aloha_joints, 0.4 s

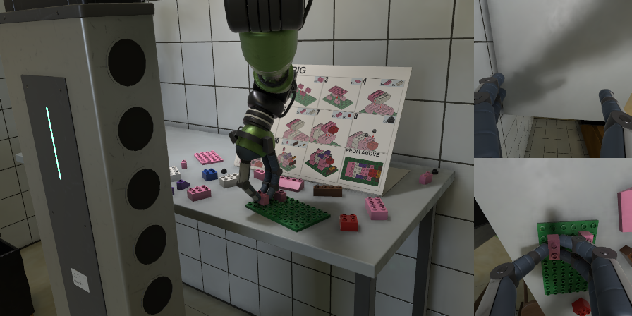R joints -32 -22 90 23 -95 40, 196 -107 776, 7 -2 -100, 98 -20 8, 9, tips 0 -12 144, 12 15 147, -12 14 147. L joints 41 32 53 -28 -115 -46, 443 593 942, 0 0 -100, -100 0 0, 126, tips 0 75 145, 12 -74 147, -12 -74 147. Torso joints 786. Base. Camera -496 -613 1138, 74 60 -31, 62 -78 -6
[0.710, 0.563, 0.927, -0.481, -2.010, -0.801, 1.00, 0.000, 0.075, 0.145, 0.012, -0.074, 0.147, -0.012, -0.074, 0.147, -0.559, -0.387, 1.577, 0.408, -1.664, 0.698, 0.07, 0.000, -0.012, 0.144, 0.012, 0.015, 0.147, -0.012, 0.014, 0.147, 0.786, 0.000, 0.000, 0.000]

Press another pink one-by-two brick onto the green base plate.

[0.710, 0.563, 0.927, -0.481, -2.010, -0.801, 1.00, 0.000, 0.075, 0.145, 0.012, -0.074, 0.147, -0.012, -0.074, 0.147, -0.561, -0.385, 1.567, 0.400, -1.651, 0.698, 0.00, 0.000, 0.009, 0.134, 0.012, -0.005, 0.138, -0.012, -0.008, 0.137, 0.786, 0.000, 0.000, 0.000]
